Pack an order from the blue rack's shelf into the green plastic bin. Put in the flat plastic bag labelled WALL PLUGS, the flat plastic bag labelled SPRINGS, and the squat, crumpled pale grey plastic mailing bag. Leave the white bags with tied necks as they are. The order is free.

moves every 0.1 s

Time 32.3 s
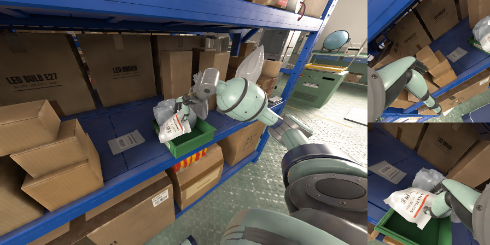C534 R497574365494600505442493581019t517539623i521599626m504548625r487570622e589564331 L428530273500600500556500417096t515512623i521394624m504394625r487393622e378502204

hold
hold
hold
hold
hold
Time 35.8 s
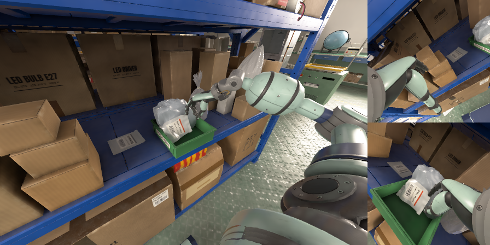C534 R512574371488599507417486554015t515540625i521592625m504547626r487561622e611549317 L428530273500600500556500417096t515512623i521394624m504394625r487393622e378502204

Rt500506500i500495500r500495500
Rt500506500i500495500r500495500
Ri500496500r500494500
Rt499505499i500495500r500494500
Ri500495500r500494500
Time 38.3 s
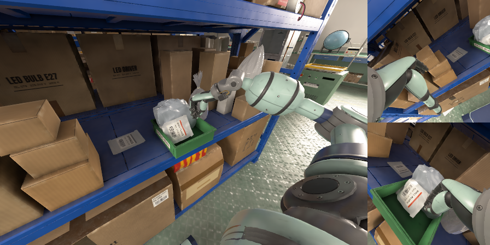C534 R512574371488599507417486554000t515544624i521554625m504550625r487551622e611549317 L428531273500600500556500417096t515512623i521394624m504394625r487393622e378502204

hold
Rt500504499
hold
hold
hold
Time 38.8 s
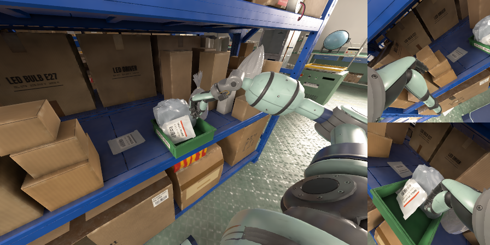C534 R512574371488599507417486554000t515544624i521555625m503550625r487551622e611549317 L428531273500600500556500417096t515512623i521394624m504394625r487393622e378502204

hold
hold
hold
hold
hold
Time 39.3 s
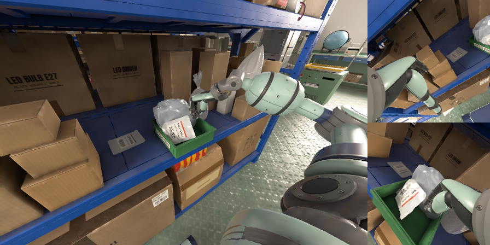C534 R512574371488599507417486554000t515544624i521555625m503550625r487551622e611549317 L428531273500600500556500417096t515512623i521394624m504394625r487393622e378502204

hold
hold
hold
hold
hold
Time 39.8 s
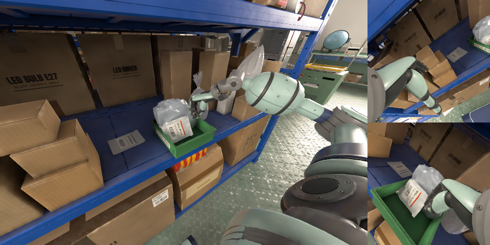C534 R512574371488599507417486554000t515544624i521555625m503550625r487551622e611549317 L428531273500600500556500417096t515512623i521394624m504394625r487393622e378502204

hold
hold
hold
hold
hold
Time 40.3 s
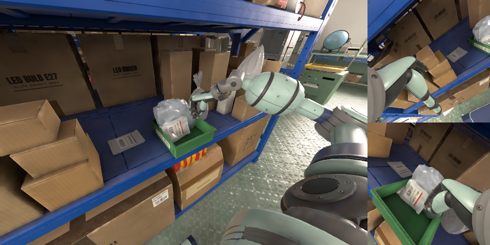C534 R512574371488599507417486554000t515544624i521555625m503550625r487551622e611549317 L428531273500600500556500417096t515512623i521394624m504394625r487393622e378502204

hold
hold
hold
hold
hold
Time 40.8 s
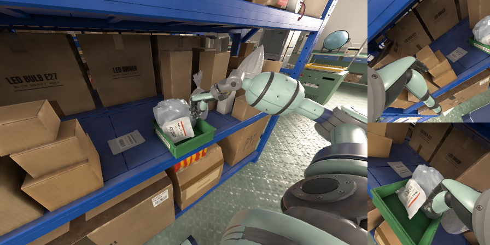C534 R512574371488599507417486554000t515544624i521555625m503550625r487551622e611549317 L428531273500600500556500417096t515512623i521394624m504394625r487393622e378502204

hold
hold
hold
hold
hold
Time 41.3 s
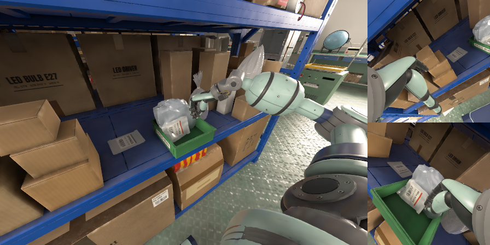C534 R512574371488599507417486554000t515544624i521555625m503550625r487551622e611549317 L428531273500600500556500417096t515512623i521394624m504394625r487393622e378502204

hold
hold
hold
hold
hold
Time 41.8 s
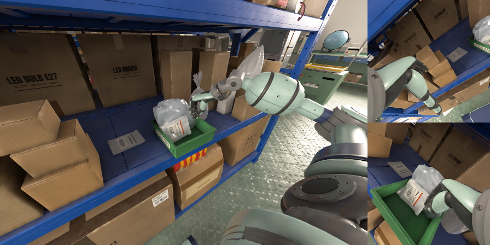C534 R512574371488599507417486554000t515544624i521555625m503550625r487551622e611549317 L428531273500600500556500417096t515512623i521394624m504394625r487393622e378502204

hold
hold
hold
hold
hold
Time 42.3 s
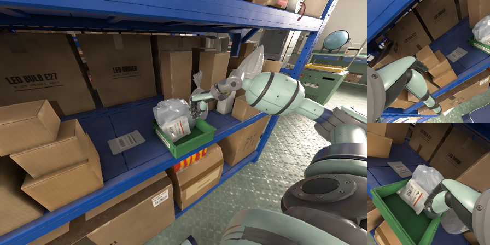C534 R512574371488599507417486554000t515544624i521555625m503550625r487551622e611549317 L428531273500600500556500417096t515512623i521394624m504394625r487393622e378502204

hold
hold
hold
hold
hold
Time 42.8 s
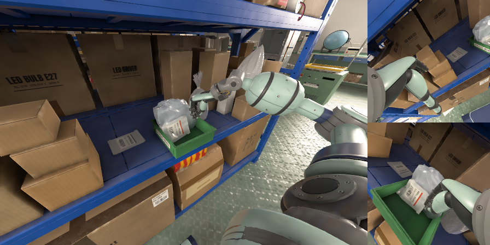C534 R512574371488599507417486554000t515544624i521555625m503550625r487551622e611549317 L428531273500600500556500417096t515512623i521394624m504394625r487393622e378502204

hold
hold
hold
hold
hold
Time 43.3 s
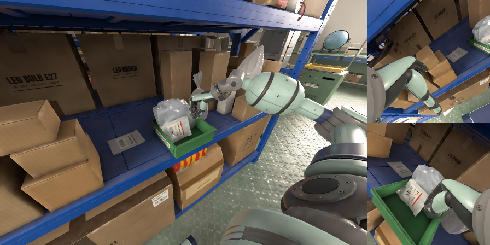C534 R512574371488599507417486554000t515544624i521555625m503550625r487551622e611549317 L428531273500600500556500417096t515512623i521394624m504394625r487393622e378502204

hold
hold
hold
hold
hold
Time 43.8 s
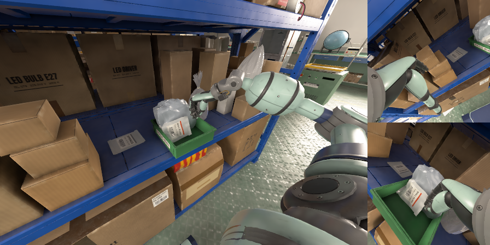C534 R512574371488599507417486554000t515544624i521555625m503550625r487551622e611549317 L428531273500600500556500417096t515512623i521394624m504394625r487393622e378502204

hold
hold
hold
hold
hold
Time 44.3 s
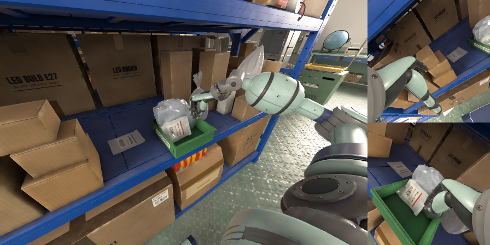C534 R512574371488599507417486554000t515544624i521555625m503550625r487551622e611549317 L428531273500600500556500417096t515512623i521394624m504394625r487393622e378502204

hold
hold
hold
hold
hold
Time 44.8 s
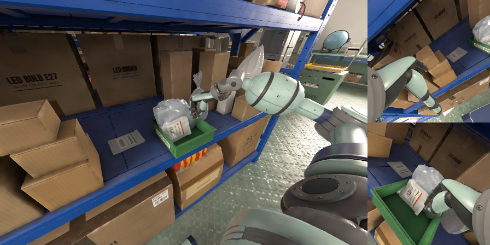C534 R512574371488599507417486554000t515544624i521555625m503550625r487551622e611549317 L428531273500600500556500417096t515512623i521394624m504394625r487393622e378502204

hold
hold
hold
hold
hold
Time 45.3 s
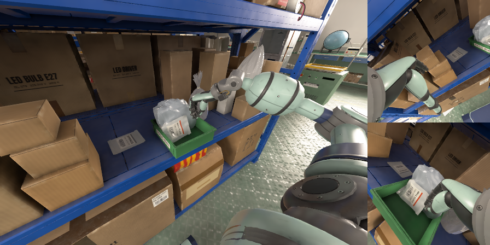C534 R512574371488599507417486554000t515544624i521555625m503550625r487551622e611549317 L428531273500600500556500417096t515512623i521394624m504394625r487393622e378502204

hold
hold
hold
hold
hold
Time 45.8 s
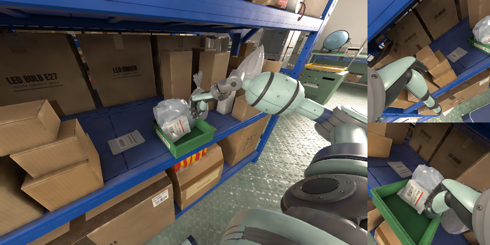C534 R512574371488599507417486554000t515544624i521555625m503550625r487551622e611549317 L428531273500600500556500417096t515512623i521394624m504394625r487393622e378502204

hold
hold
hold
hold
hold
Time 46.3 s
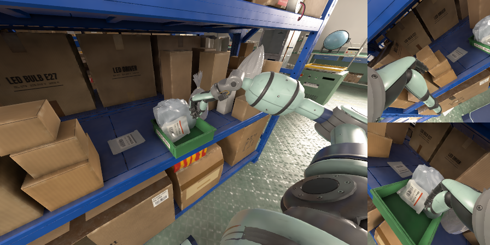C534 R512574371488599507417486554000t515544624i521555625m503550625r487551622e611549317 L428531273500600500556500417096t515512623i521394624m504394625r487393622e378502204

hold
hold
hold
hold
hold
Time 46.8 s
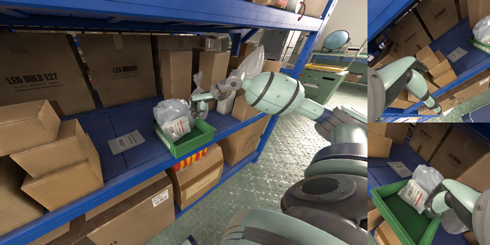C534 R512574371488599507417486554000t515544624i521555625m503550625r487551622e611549317 L428531273500600500556500417096t515512623i521394624m504394625r487393622e378502204

hold
hold
hold
R496496491500502500500t500503499
R488493483500505500500t500493501i500506502m500509502r499509502
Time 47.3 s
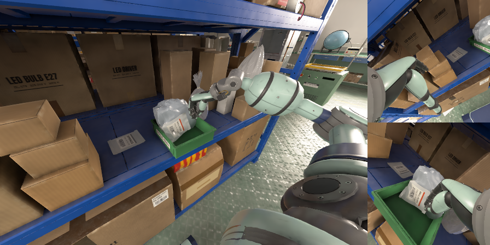C534 R511574370488599507418486555000t515544624i521555625m503550625r487551622e611550317 L428531273500600500556500417096t515512623i521394624m504394625r487393622e378502204

R477492476500507500500t499468504i501529504m499531505r499526505
R470493472500507499500t500449500i501543501m500545503r500547501
R465495472500507499500t500454496i500539496m501540498
R462496475499507499500i499522495r502522497
R460499478499506499500t500490497m501513496r501512497
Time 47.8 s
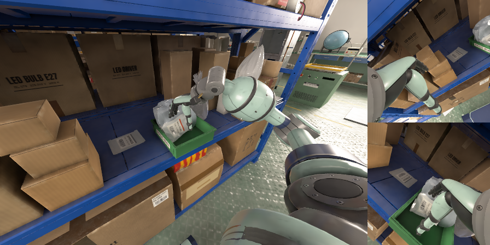C534 R495571357490599508426487566094t515491624i521600626m504600627r487599624e593563330 L428531273500600500556501417096t515512623i521394624m504394625r487393622e378502204

R459501481499506499500i500506498m500506498
R458503482499505499500 L501499498
R458503483499505499500m500501500
R457504487499505498500
R456505492499504498500
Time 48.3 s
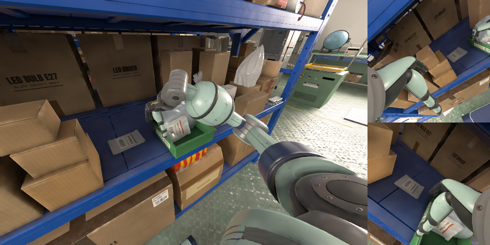C534 R469572348494600507433491574096t515488623i521604625m504606625r488606622e562569340 L428530273500600500556501417096t515512623i521394624m504394625r487393622e378502204

R456507498498503499500
R457509503498503499500
R459510510498502499500
R461512516498501499500
R463513520498501499500
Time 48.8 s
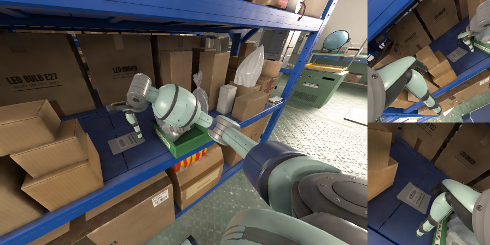C534 R446577352498600503436496577096t515488623i521604625m504607625r488606622e538570340 L428531273500600501556501417096t515512623i521394624m504394625r487393622e378502204

R465515522498501499500
R467519523499501499500
R471524520499500499500e475500494
R478528516
R486530512500500501500
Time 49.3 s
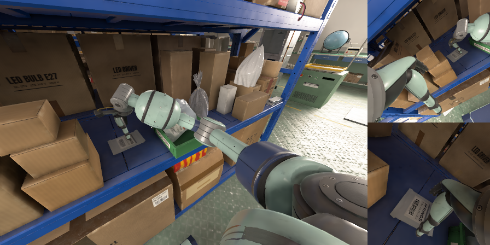C534 R430590363501600500437500577096t515488623i521604625m504607625r488606622e525570338 L428531273500600501556501417096t515512623i521394624m504394625r487393622e378502204

R494527507
R499519503
R501509500
R501502499500500500500
hold
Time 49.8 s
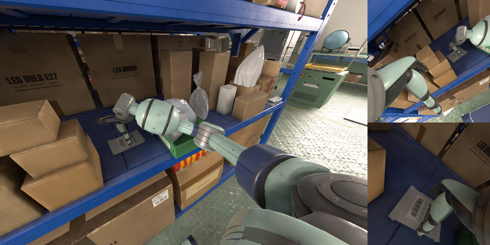C534 R428597364500600500437500577096t515488623i521604625m504607625r488606622e525574336 L428531273500600500556501417096t515512623i521394624m504394625r487393622e378502204

hold
hold
hold
hold
R502499500
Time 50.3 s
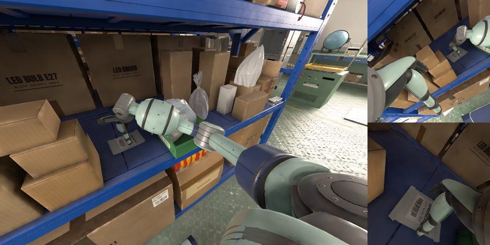C534 R428597364500600500437500577096t515488623i521604625m504607625r488606622e525574336 L428531273500600500556500417096t515512623i521394624m504394625r487393622e378502204

hold
hold
hold
hold
hold
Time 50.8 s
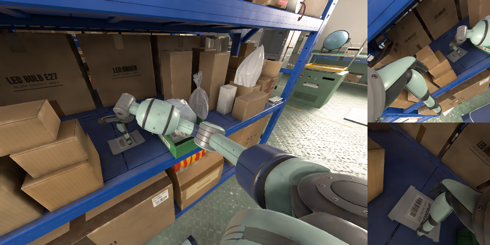C534 R428597364500600500437500577096t515488623i521604625m504607625r488606622e525574336 L428531273500600500556500417096t515512623i521394624m504394625r487393622e378502204

hold
R501500498
R501502499
R501504499500499500500
R501504499
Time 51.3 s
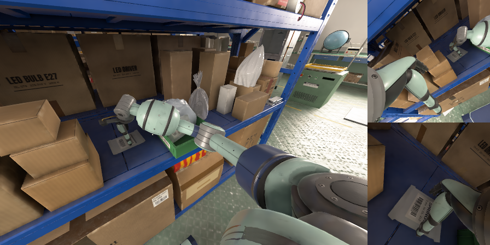C534 R428598364500600500436500577096t515488623i521604625m504607625r488606622e525574336 L428531273500600500556500417096t515512623i521394624m504394625r487393622e378502204

R501505499
R501505499
R501505499
R501505499
R501505498
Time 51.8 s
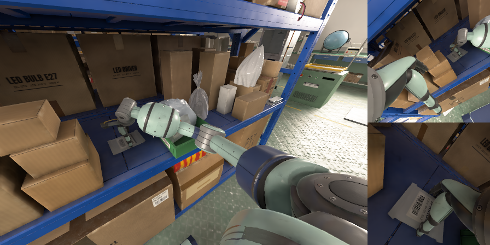C534 R428602364500600500436500577096t515488623i521604625m504607625r488606622e526576336 L428531273500600500556500417096t515512623i521394624m504394625r487393622e378502204

R501505498
R501504499
R501504499
R501506499
R501499499 L500500499
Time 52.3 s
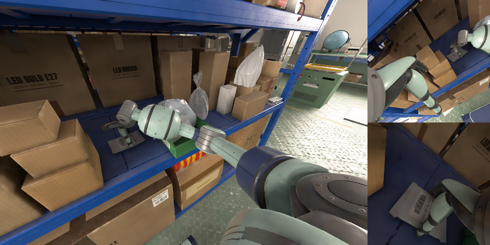C534 R428603365499600501436499577096t515488623i521604625m504606625r488606622e526577335 L428530273500600501556501417096t515512623i521394624m504394625r487393622e378502204

hold
hold
hold
hold
hold
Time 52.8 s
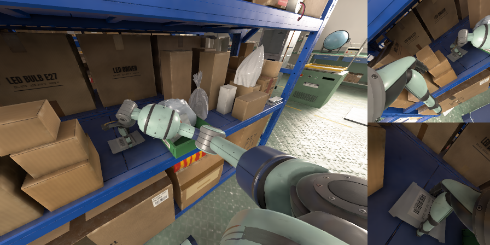C534 R428603365500600500436500577096t515488623i521604625m504607625r488606622e526577335 L427531273500600500556501417096t515512623i521394624m504394625r487393622e378503204

R501498498
hold
R501497499
hold
hold
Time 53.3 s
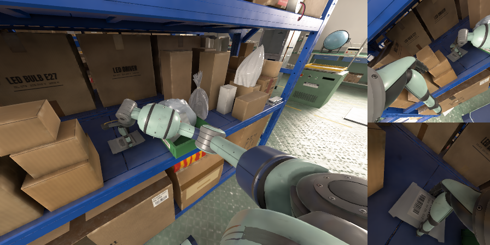C534 R429602364500600500436500577096t515488623i521604625m504607625r488606622e526577335 L427531273500600500556501417096t515512623i521394624m504394625r487393622e378503203

hold
hold
hold
Rt500509502i500497501m500496500r500497500
Rt500511502i500495501m500494501r500495500
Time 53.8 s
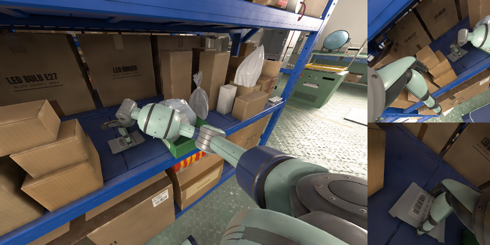C534 R428602364500600500436500577096t515493624i521602625m504604625r488604622e526577335 L427531273500600500556500417096t515512623i521394624m504394625r487393622e378503203

Rt500509501i500496500m500494500
Rt500505500m500495500r500496499
Rt500504500m500496500r500496500
Rt500505500m500495500r500496500
Rt500505500i500508498m500495500r500495500
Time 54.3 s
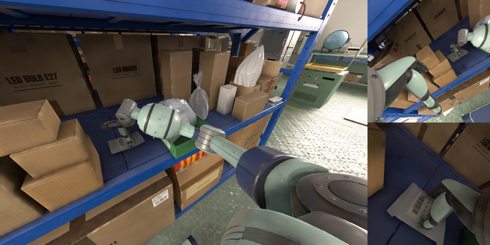C534 R428602364500600500436500577078t515503624i521596627m504596625r488597622e526577335 L427531273500600500556500417096t515512623i521394624m504394625r487393622e378503203

Rt500505500m500495500
Rt500505500m500495500r500495500
Rt500504500m500495500r500495500
Rt500504500m500495500r500495500
Rt500504500m500495500r500495500
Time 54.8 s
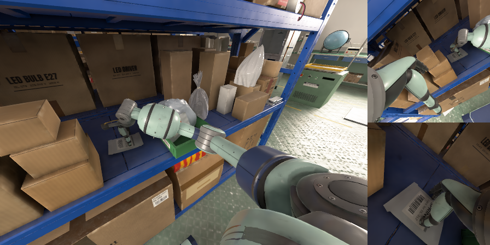C534 R428602364500600500436500577072t515509624i521604625m504588625r488589622e526577335 L427531273500600500556500417096t515512623i521394624m504394625r487393622e378503203

Rm500495500r500495500
Rt500503500m500495500r500495500
Rt500503500m500495500r500495500
Rt500503500m500495500r500495500
Rt500503500m500495500r500495500
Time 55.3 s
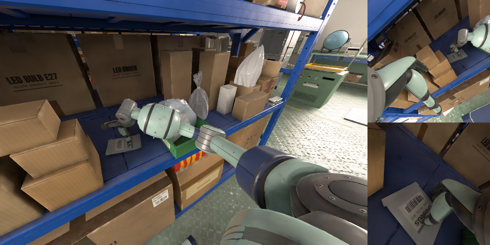C534 R428602364500600500436500577063t515514624i521604625m504580625r488581622e526577335 L427531273500600500556500417096t515512623i521394624m504394625r487393622e378503203

Rm500495500r500495500
Rt500503500m500495500r500495500
Rm500495500r500495500
Rt500503500m500495500r500495500
Rt500503500m500495500r500495500
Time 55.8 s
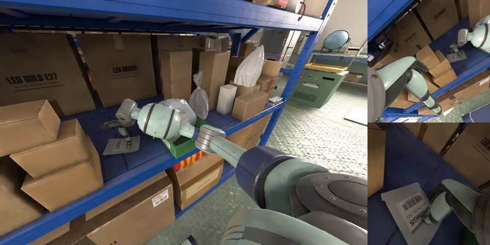C534 R428602364500600500436500577055t515518624i521604625m504572625r488573622e526577335 L427531273500600500556500417096t515512623i521394624m504394625r487393622e378503203

Rm500495500r500495500
Rt500503500m500495500r500495500
Rt500503500m500495500r500495500
Rt500503500m500495500r500495500
Rt500503500m500495500r500495500
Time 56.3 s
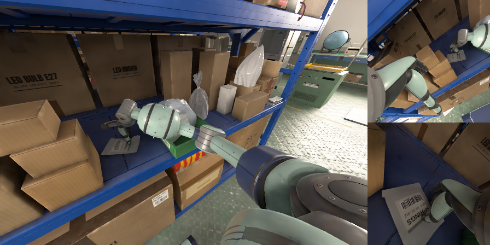C534 R428602364500600500436500577048t515521625i521604625m504565625r488566622e526577335 L427531273500600500556500417096t515512623i521394624m504394625r487393622e378503203

Rt500504500m500495500r500495500
Rm500495500r500495500
Rt500504500m500494500r500495500
Rt500504500m500494500r500495500
Rt500505500m500494500r500495500
